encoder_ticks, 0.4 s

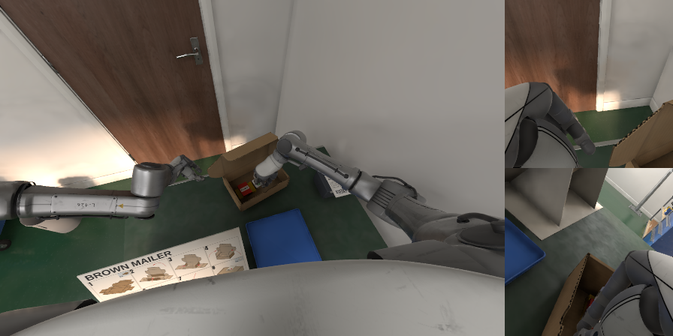R joints 26 32 -42 94 76 -74 -67, 501 -119 89, -2 3 -100, -30 95 4, 0, tips 17 41 135, 18 55 136, 7 47 80, -11 44 72. L joints 52 58 -99 122 1 -52 143, 523 124 202, 1 -53 -85, -95 -28 16, 12, tips 15 -31 134, 16 -70 136, 7 -47 80, -11 -43 71. Torso joints 927. Base. Head -9 57. Camera 124 -10 831, 53 -8 -84, -15 -99 0
2339,2409,1565,3121,2912,1204,1287,0,17,41,135,18,55,136,7,47,80,-11,44,72,2636,2709,922,3431,2061,1456,3677,12,15,-31,134,16,-70,136,7,-47,80,-11,-43,71,927,0,0,2048,1950,2701

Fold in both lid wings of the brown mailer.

2329,2355,1535,3001,2894,1262,1201,0,18,46,134,19,52,135,7,47,77,-11,44,69,2635,2709,922,3432,2061,1455,3677,12,15,-30,134,16,-71,136,6,-47,80,-11,-43,71,927,0,0,2048,1949,2700
